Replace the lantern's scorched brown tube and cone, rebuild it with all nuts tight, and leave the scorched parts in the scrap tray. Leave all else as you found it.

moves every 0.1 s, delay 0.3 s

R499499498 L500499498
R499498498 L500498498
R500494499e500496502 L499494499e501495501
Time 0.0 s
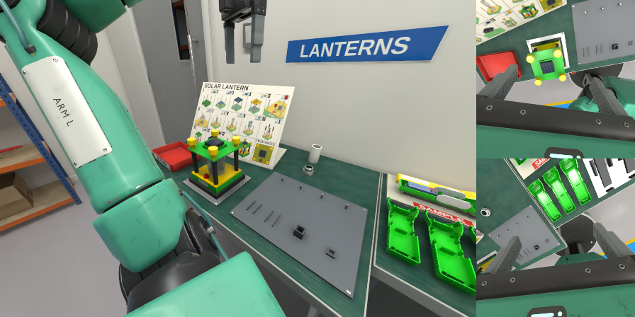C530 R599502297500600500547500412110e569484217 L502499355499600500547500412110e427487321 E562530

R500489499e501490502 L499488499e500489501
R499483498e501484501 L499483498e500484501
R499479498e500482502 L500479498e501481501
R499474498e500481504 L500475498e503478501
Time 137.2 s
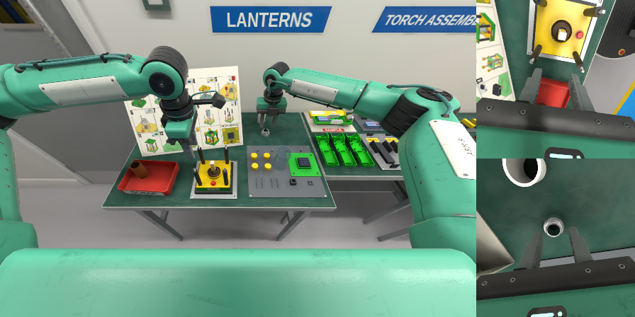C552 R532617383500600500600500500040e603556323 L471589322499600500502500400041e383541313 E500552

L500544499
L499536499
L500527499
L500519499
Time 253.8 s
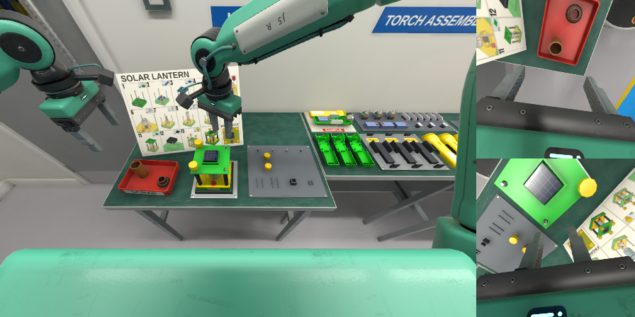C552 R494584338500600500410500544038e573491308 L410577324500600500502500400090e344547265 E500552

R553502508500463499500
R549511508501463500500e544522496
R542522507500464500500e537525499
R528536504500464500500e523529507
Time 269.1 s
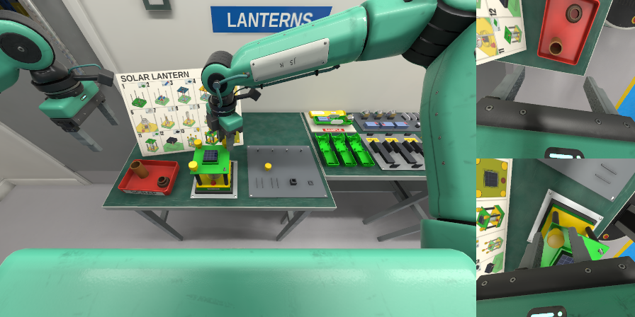C552 R491594333500600499568500426038e579513320 L410577324500600500502500400090e344547265 E500552

R501500499500439500500e503517506
R501500499500439500500
R501499499500439500500
R501499499500439501500e502514504
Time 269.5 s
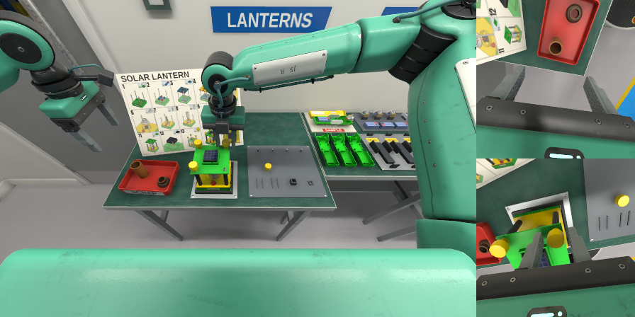C552 R491594333500600500598500518038e582522324 L410577324500600500502500400090e344547265 E500552

R501499499500447501462
R501499499501489500500
R501500499500534499500
R501500499500557499500e496488497
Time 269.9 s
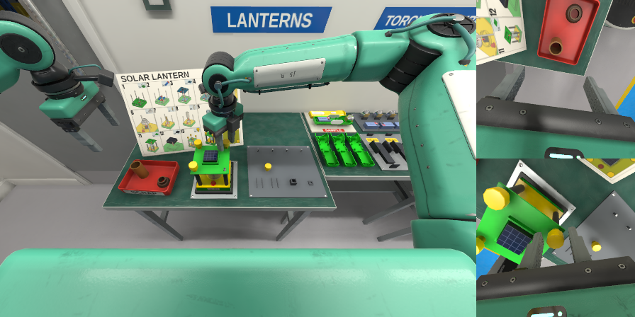C552 R491594333500600499558501582038e583527325 L410577324500600500502500400090e344547265 E500552

R501500499500561500500
R501500499500561500500e496484495
R501500499500561499500
R501500499499561499500e494484495
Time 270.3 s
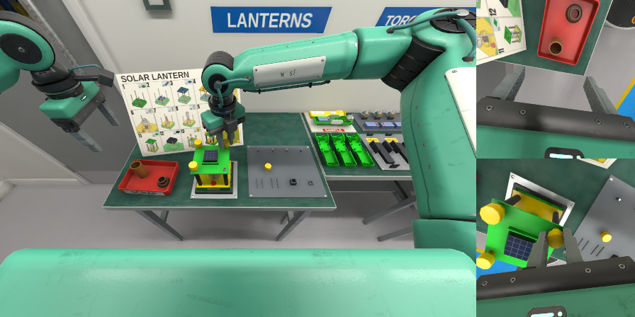C552 R491594334500600500593500537023e582524325 L410577324500600500502500400090e344547265 E500552

R501500499499561500500
R501500499499562499500e493483494
R501500499499562499500
R501500498499561499500
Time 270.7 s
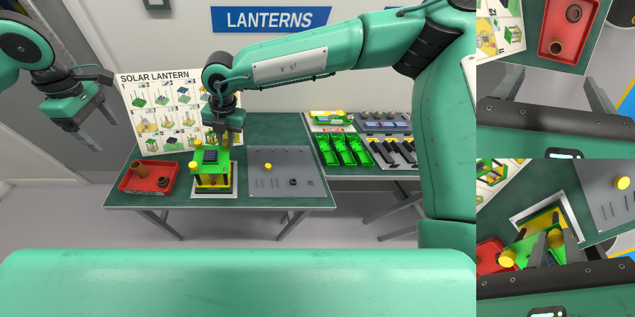C552 R491593334500600499592500461023e581518323 L409577324500600500502500400090e344547265 E500552

R501500498499561499500e490480492
R500500499499561499500
R500500499499561499500
R500500499499561500500e487480489
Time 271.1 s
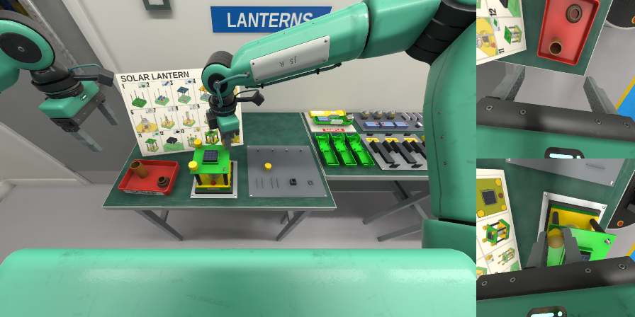C552 R491594334499600500526500404023e579511320 L409577324500600500502500400090e344547265 E500552

R500500499499561500500
R500500499499561500500
R500500499499562500500e482478486
R500500499499562500500
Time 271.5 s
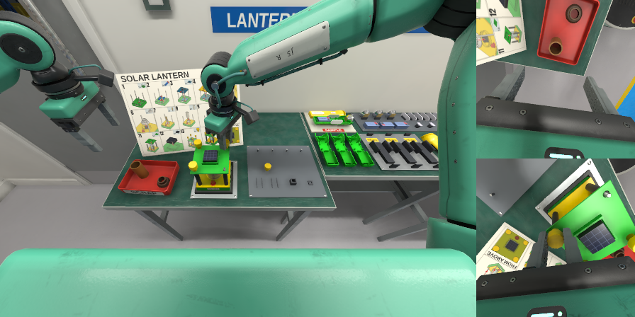C552 R491594334499600500432500426023e573499314 L409577324500600500502500400090e344547265 E500552

R500500499499561500500
R501500499499561500500
R501500499499561499500
R501500499499561499500e470480478
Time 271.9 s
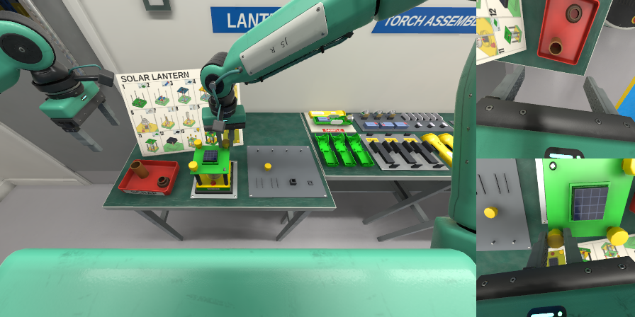C552 R491594334499600500400499508023e565489307 L409577325500600500502500400090e344547265 E500552

R501500499500557499500
R501500499500536499500
R501500499500513499500
hold
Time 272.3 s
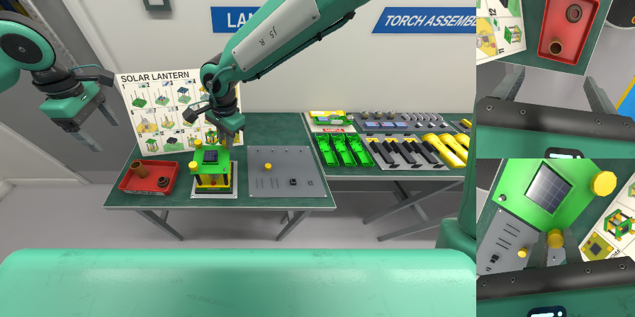C552 R491594334499600500435499576023e558482300 L410577324500600500502500400090e344547265 E500552

hold
R501500499500474500515
R501500499500449500500
R501500499500439500500
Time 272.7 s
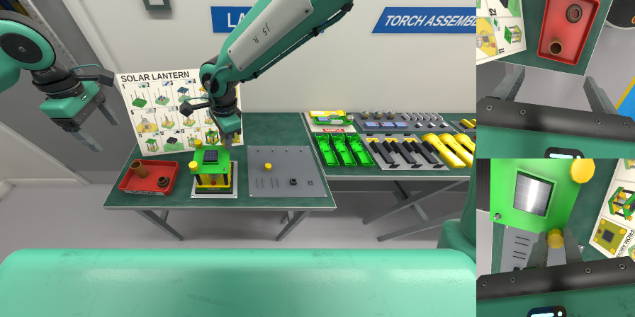C552 R491594334499600500453499588023e553479296 L410577325500600500502500400090e344547265 E500552

R501499499501439500500
R501499499501439500500
R501499499501439500500
R501499499500439501500e519525519
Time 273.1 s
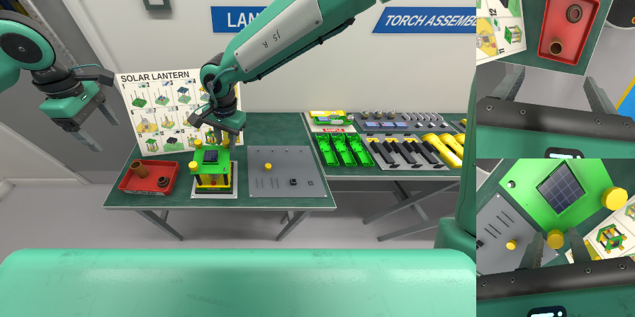C552 R491594333499600500407500537038e560485302 L410577324500600500502500400090e344547265 E500552

R501499499500439501500
R501499499500439501500
R501500499501439500500
R501500499501439500500e510522512
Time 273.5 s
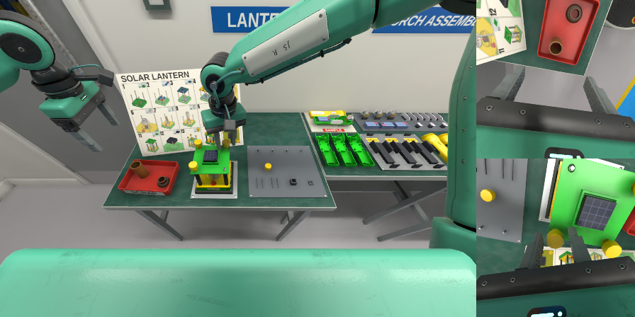C552 R491594333500600499413499451038e570495311 L410577324500600500502500400090e344547265 E500552

R501499498500439501500
R501499499500439501500
R501500499500439500500e507521510
R501500499501439500500
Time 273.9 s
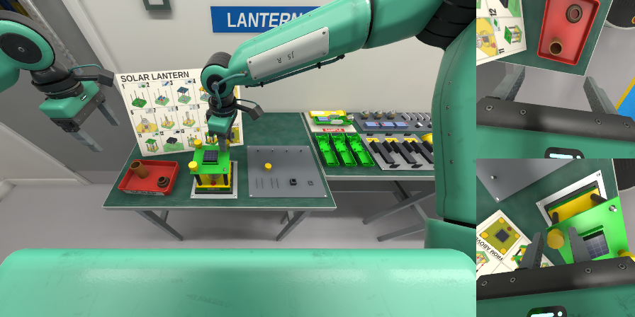C552 R491594333500600500485500401038e576505317 L410577324500600500502500400090e344547265 E500552

R500499499501439501500
R501499499500439501500e505518507
R501499499500439500500
R501499499501439500500
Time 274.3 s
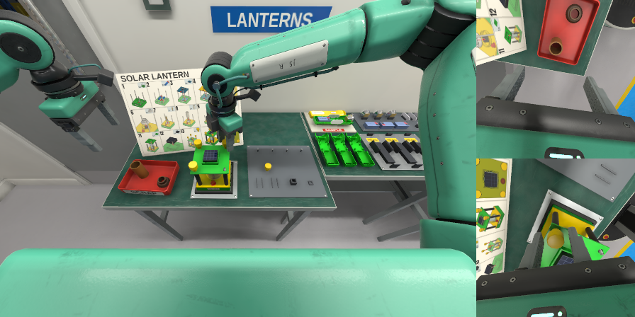C552 R491594333500600500568500426038e580514321 L410577324500600500502500400090e344547265 E500552

R501500499501439500500e503517506
R501500499500439500500
R501499499500439500500e502516505
R501499499500439501500
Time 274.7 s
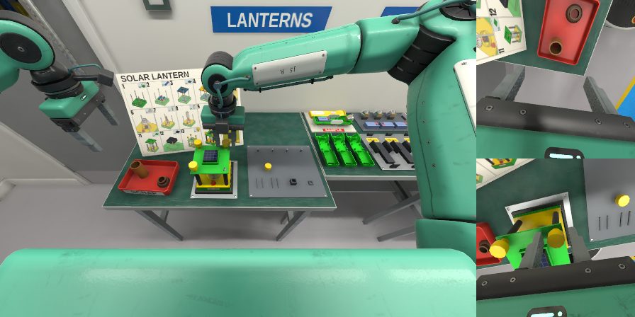C552 R491594333500600500598500518038e582523324 L410577324500600500502500400090e344547265 E500552

R501499499501447501462e501511503
R501500499501488500500
R501499499500533499500
R501499499499557499500e496488497
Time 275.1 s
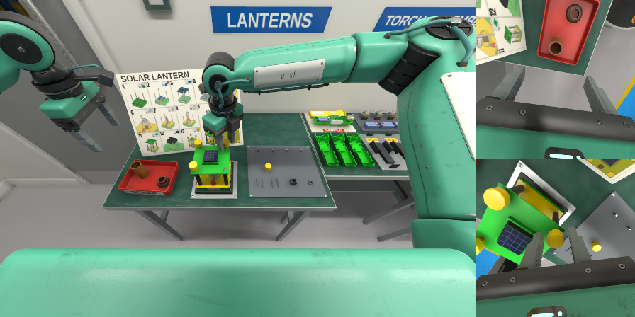C552 R491594333500600500551500586025e583529326 L410577324500600500502500400090e344547265 E500552

R501499499500562500500
R501499499500561500500e497484495
R501499499499561500500
R501499499499561500500
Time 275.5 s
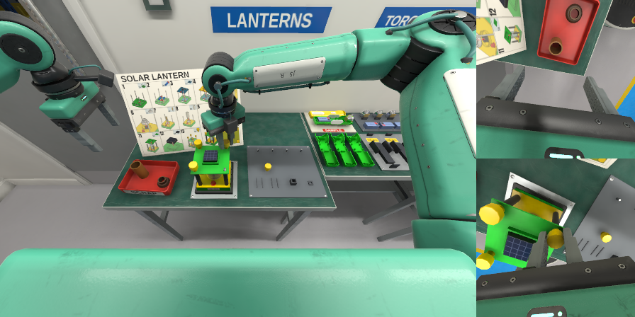C552 R491594334500600500593500537023e582524325 L410577324500600500502500400090e344547265 E500552

R501499498499562500500e494484495
R500499498499562499500
R500499498499561499500
R501500499499561500500e492483493
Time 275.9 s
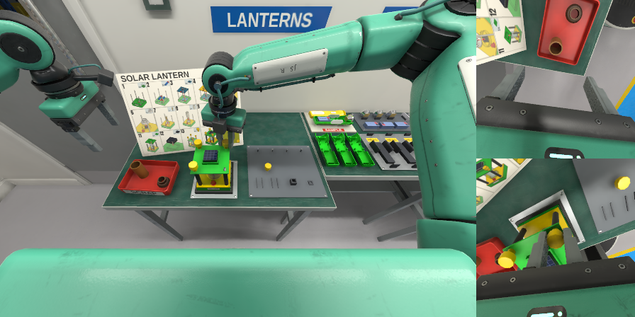C552 R491594333500600500587500450023e581518322 L410577324500600500502500400090e344547265 E500552

R501500499499561500500
R501499499499561499500
R501499499499561499500e488480490
R500499499499561500500
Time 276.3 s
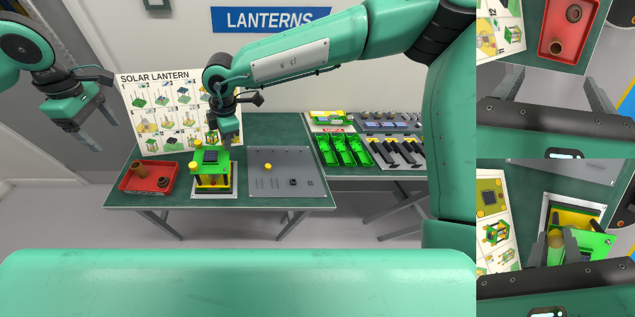C552 R491594334499600500515500401023e578509319 L409577324500600500502500400090e344547265 E500552

R500499498499561500500
R500500498499561500500e484478488
R500500499499562500500
R500500499499562500500
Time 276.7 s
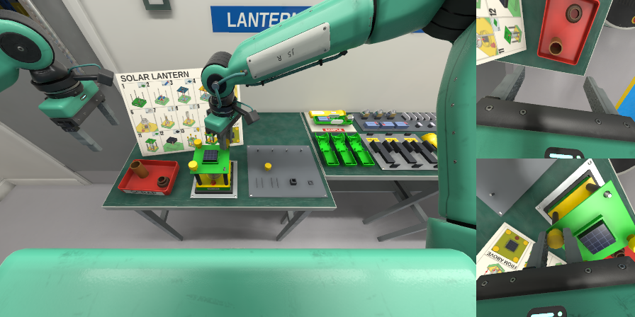C552 R491594334499600500441500419023e575502316 L409577324500600500502500400090e344547265 E500552

R500500499499561500500e480479484
R501500499499561500500
R501500499499561500500
R501500499499561500500
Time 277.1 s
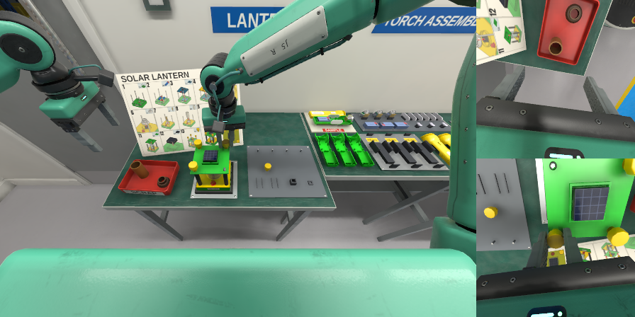C552 R491594334500600500400500497023e568493309 L409577324500600500502500400090e344547265 E500552

R501500499499557499500
R501500499500536499500
R501500499500513499500
hold
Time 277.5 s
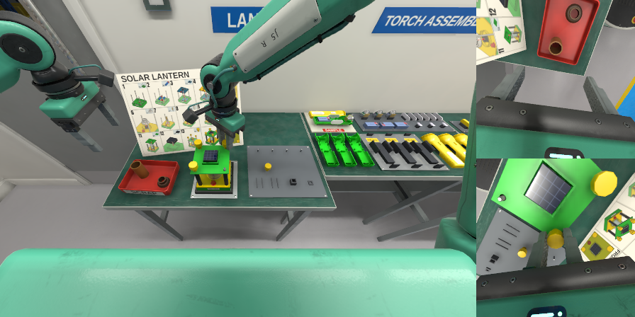C552 R491594334499600500435499576023e559484301 L410577324500600500502500400090e344547265 E500552

hold
R501500499500475500515
R501500499500450500500
R501500499500439500500
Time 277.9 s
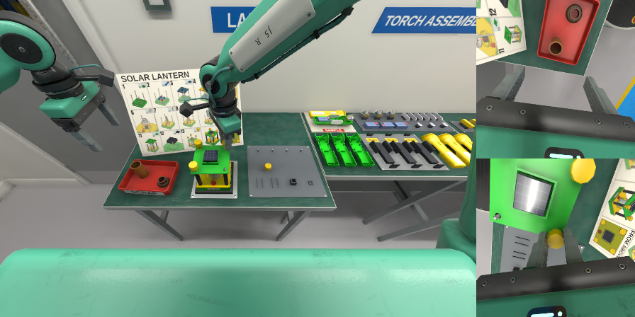C552 R491594334499600500452499588023e554481297 L410577325500600500502500400090e344547265 E500552

R501499499500438500500e523522521
R501498499501439501500
R501498499501439501500
R501499499501439500500
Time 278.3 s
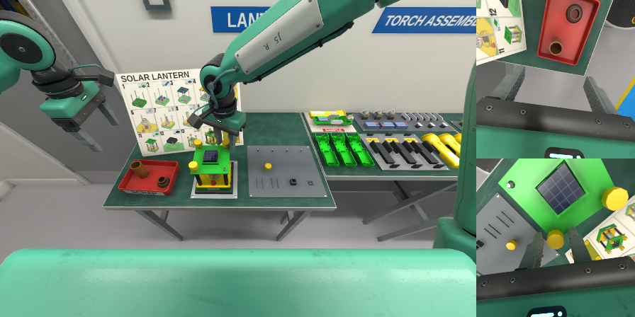C552 R491594333500600500407500538038e562486304 L410577324500600500502500400090e344547265 E500552

R501500499500439500500e515525517
R501500499500439501500
R501499499500439501500
R501499499501439501500e510523513
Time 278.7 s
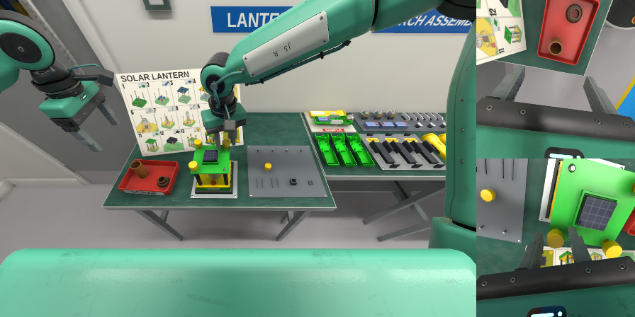C552 R491594333500600500413500451038e571496312 L410577324500600500502500400090e344547265 E500552

R501499499501439501500
R501499499501439500500
R501500499500439500500e505521509
R501500499500439500500
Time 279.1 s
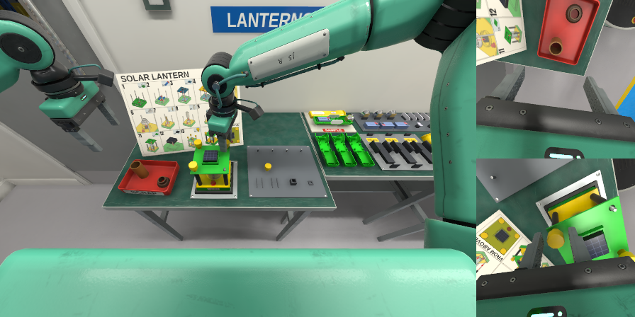C552 R491594333499600500496500400038e578508319 L410577324500600500502500400090e344547265 E500552

R501499499500439500500
R501499499501439501500e504518507
R501500499500439501500
R501500499500439500500
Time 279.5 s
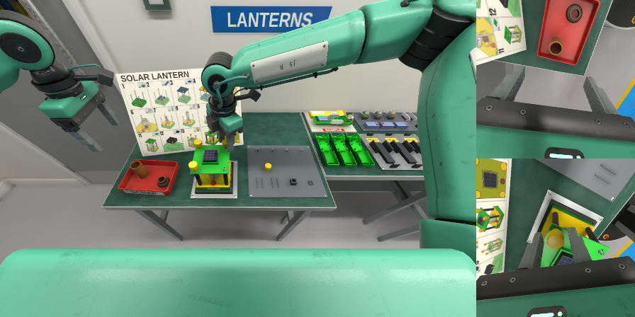C552 R491594333500600499575499434038e580517322 L410577324500600500502500400090e344547265 E500552

R501499499501439500500e502515505
R501499499501439501500
R501499499500439500500
R501499499500439500500e501514504
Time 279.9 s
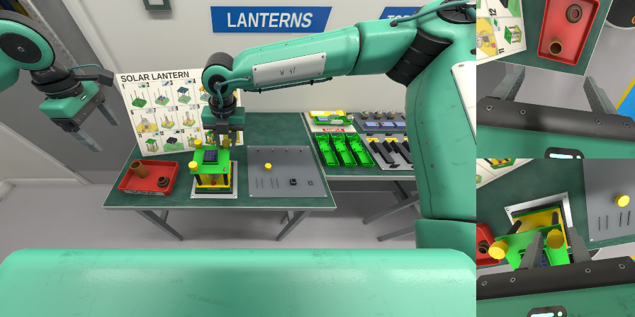C552 R491594333500600499600500507038e582522324 L410577324500600500502500400090e344547265 E500552

R500499499501447500462
R501500499500488500500
R501500498500533500500
R501500499500557500500e497487497
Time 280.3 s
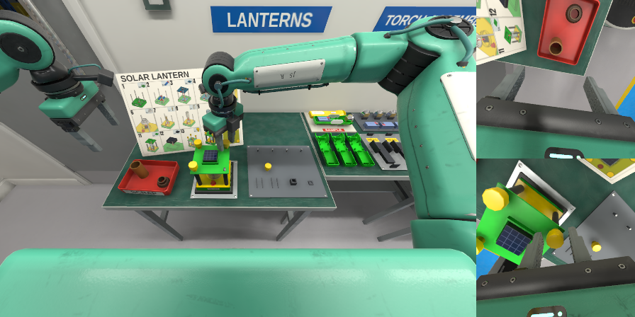C552 R491594334500600500558500581038e583528326 L410577324500600500502500400090e344547265 E500552

R501500499499561500500
R501500499499561500500e496486496
R501500499499562500500
R501500499499562500500
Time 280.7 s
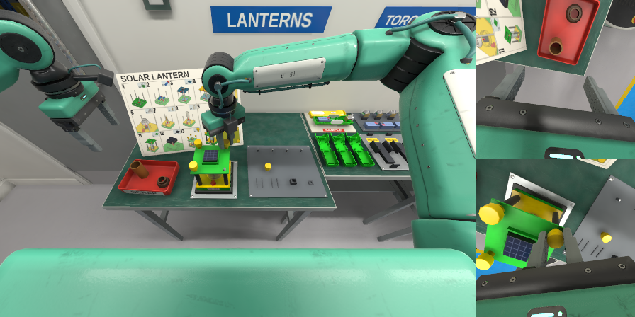C552 R491594333500600500588500547023e583527325 L410577324500600500502500400090e344547265 E500552

R501500499499561500500e495484495
R501500499499561500500
R501500499500561499500
R501500499499561499500e492483493
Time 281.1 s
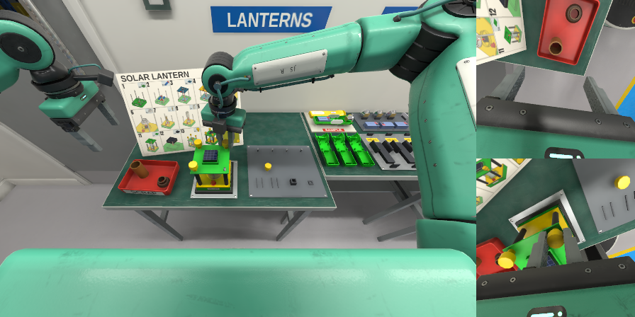C552 R491594334500600500592500460023e581520323 L410577324500600500502500400090e344547265 E500552

R501500499499561499500
R500500499499561499500
R501500499499562499500e489480491
R500500499499562500500
